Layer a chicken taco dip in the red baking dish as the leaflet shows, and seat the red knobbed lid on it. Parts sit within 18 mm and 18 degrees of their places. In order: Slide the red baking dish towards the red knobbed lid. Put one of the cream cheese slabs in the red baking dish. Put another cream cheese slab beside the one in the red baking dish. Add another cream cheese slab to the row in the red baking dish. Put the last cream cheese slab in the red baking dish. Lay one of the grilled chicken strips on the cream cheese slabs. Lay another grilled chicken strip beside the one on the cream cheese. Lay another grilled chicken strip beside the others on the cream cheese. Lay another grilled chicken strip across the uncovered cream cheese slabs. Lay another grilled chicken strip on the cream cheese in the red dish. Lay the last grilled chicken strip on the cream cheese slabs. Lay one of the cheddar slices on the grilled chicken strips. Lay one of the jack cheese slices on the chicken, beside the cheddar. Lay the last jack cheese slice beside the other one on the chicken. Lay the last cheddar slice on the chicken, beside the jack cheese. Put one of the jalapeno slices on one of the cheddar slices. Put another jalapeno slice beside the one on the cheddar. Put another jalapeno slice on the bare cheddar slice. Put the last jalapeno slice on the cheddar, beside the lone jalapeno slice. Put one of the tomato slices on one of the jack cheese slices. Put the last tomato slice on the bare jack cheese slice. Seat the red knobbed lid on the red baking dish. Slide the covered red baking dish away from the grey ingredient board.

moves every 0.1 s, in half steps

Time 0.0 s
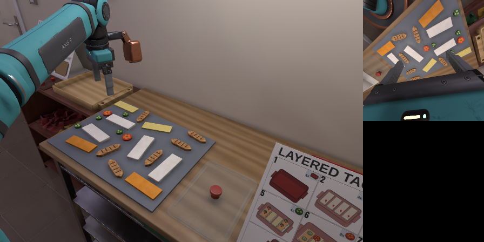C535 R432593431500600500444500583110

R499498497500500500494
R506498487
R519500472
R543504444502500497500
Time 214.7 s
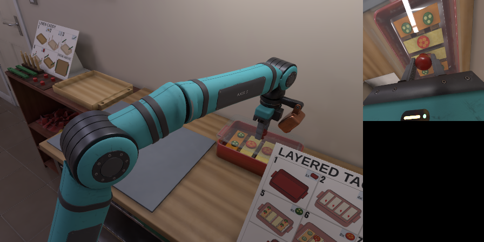C535 R568630419500600500565500576037

R510504505
hold
hold
hold
R499502498
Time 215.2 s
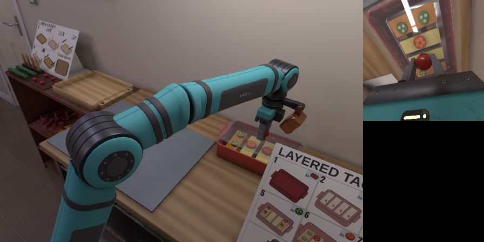C535 R570632420500600501565500576037

R500510497
R500516497
R499516498
R499514498
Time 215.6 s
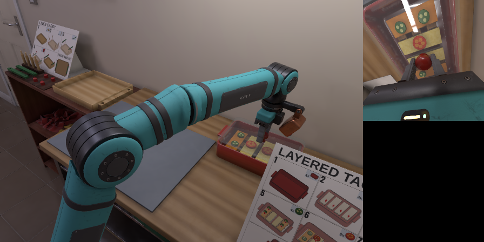C535 R570635419500600501565500576037

R497512500
R499508498
R499504498
hold
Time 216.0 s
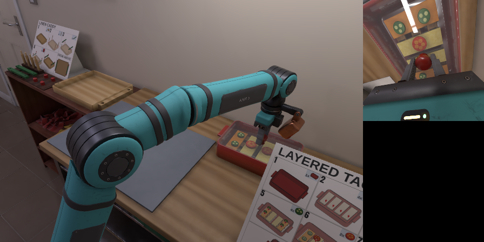C535 R570637419500600500565500576037

R499500498
hold
hold
R499494498
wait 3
R499498498500500500525
hold
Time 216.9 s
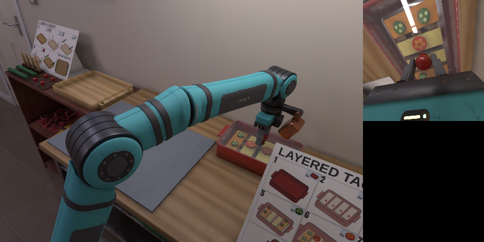C535 R570637419500600501565500576051

hold
hold
R497492500
R496480501
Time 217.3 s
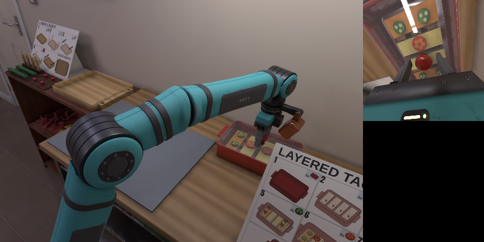C535 R570637419500600500565500576062

R484466509497498497500
R460460524492496491500
R430462544486494483500
R404474563478490474500
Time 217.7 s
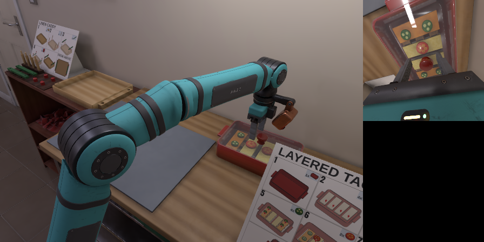C535 R563631424505600496563500577062

R388486575475488466540
R379492579471486461540
R382496579475488464534
R394498569481490472500
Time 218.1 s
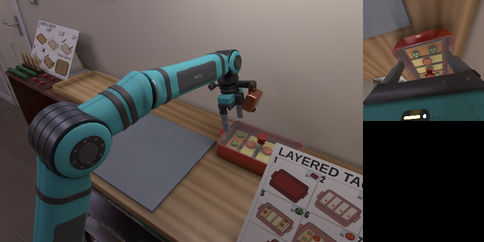C535 R545630437526595482558500582104

R416502555488494484500
R442504536
R463504523
R477502513500500500500
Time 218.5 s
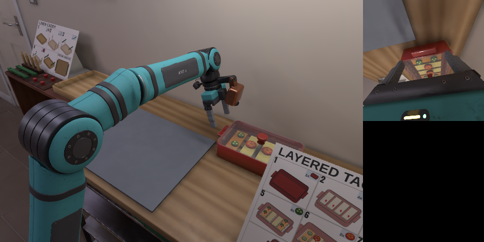C535 R535631443531593479556500583104

R487500506
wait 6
R499496496
hold
hold
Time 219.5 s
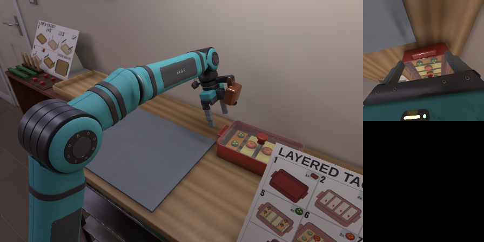C535 R534631444531593479556500583104

R508520490
R514544485
R523566480
R525572480
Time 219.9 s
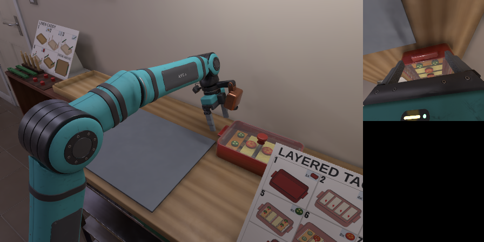C535 R536637442531593479556500583104

R522558483
R514540488
R507520493
hold
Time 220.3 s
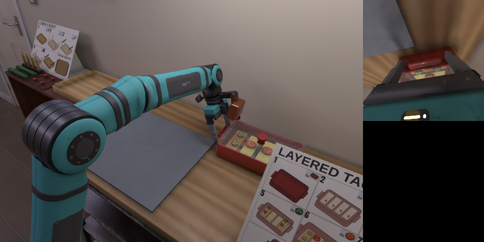C535 R539645440531593479556500583104

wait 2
R501498497500500500460
R499498498500500500460
R498498497500500500460
R498496497
hold
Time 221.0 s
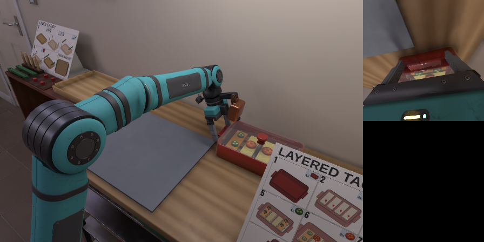C535 R539646440531593479556500583104

R501496497
R501498497500500500460
R501498497500500500460
R501498497500500500490
R501498497500500500490
R504498492500500500490
R513498487
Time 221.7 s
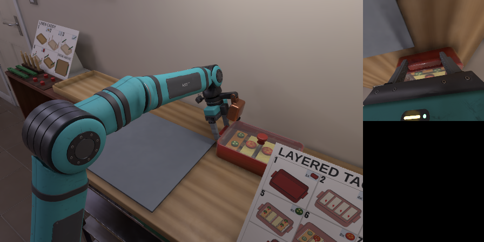C535 R539645440531593479556500583080

R525498473
R544498458
R559498444
R568498436
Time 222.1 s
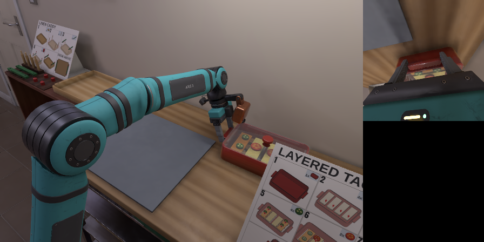C535 R544645436531593479555500584080

R574498430
R576498426
R578498425
R577498424
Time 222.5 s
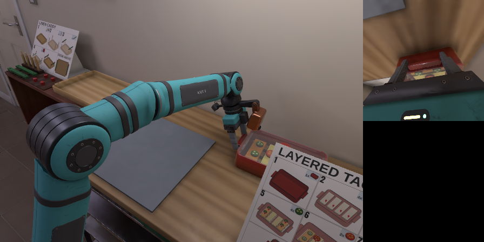C535 R554645427531593480555500584080

R575496425
R575496425
R576496426
R576496426
